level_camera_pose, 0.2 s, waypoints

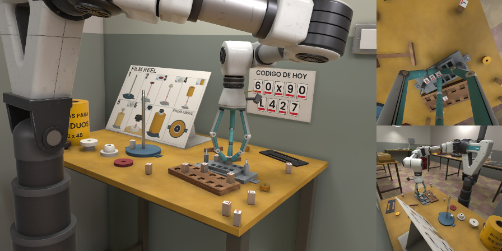R 130 317 976, 0 100 -2, -17 -2 -98, 15, tips 0 -15 199, 10 6 199, -12 8 199. Base. Camera 1162, 1 23 97, 100 -3 0
R533579494500600498483498402015t500500500i500500500m500500500 B500500500

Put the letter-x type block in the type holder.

R533580494500600498483498402000t500502499m502498500
